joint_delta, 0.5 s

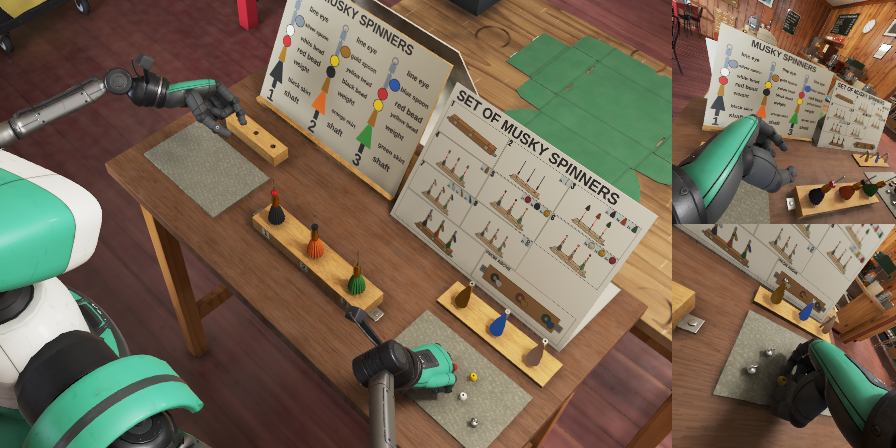R joints 64 70 -86 113 -147 58 -104, 482 -299 7, 0 0 -100, 97 -25 0, 12, tips 17 28 107, 17 65 108, 6 43 74, -10 40 66, -21 39 60. L joints 17 60 -12 99 101 -41 27, 542 257 178, 12 -86 -50, -99 -13 -1, 14, tips 15 -27 124, 15 -68 126, 6 -43 74, -10 -40 66, -21 -39 60. Torso joints 311. Base. Camera -10 -590 1181, 42 43 -80, 72 -69 1

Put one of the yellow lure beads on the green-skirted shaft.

R492494497492489493508494t500505500i500495501m500500500r500501499l500500500 L500500500500500500500499t500500500i500501500m500500500r500500500l500500500 B500500500
